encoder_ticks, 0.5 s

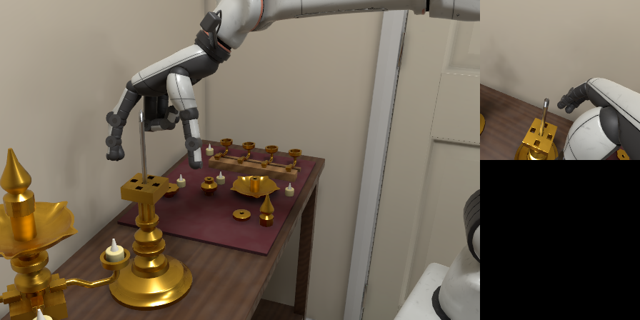R joints -18 1 98 8 55 -16, 578 287 985, -15 34 -93, 96 29 -5, 128, tips 22 -10 177, 34 138 178, 9 141 178, -14 57 94, -31 56 84. Torso joints 306. Base. Camera -2 868 1345, 52 -75 -42, -82 -58 2
1844,2058,3159,2142,2677,1864,128,22,-10,177,34,138,178,9,141,178,-14,57,94,-31,56,84,306,0,0,2048

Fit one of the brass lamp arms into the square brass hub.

1990,2024,3216,2178,2709,1673,87,22,13,177,34,118,178,9,118,178,-14,57,94,-30,56,84,306,0,0,2048
